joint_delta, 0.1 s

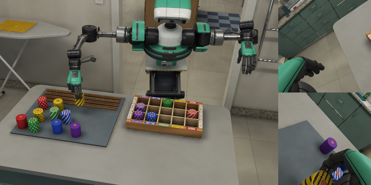R joints 71 94 -58 93 97 -56 -8, 505 -524 133, 0 0 -100, 99 10 0, 45, tips 15 15 124, 24 76 125, 6 76 125, -10 41 58, -21 40 53. L joints 110 90 -64 119 89 -88 29, 443 363 293, 0 0 -100, -100 0 0, 96, tips 15 12 123, 21 -106 124, 4 -106 125, -13 -107 122, -28 -104 102. Torso joints 189. Base. Camera 1873 -212 1057, -83 1 -55, 0 100 2

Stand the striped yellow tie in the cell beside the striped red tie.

R515487536556455453581485t501513498i499493499m500493499r500501498l500501499 L500500500499500501500500 B500500500
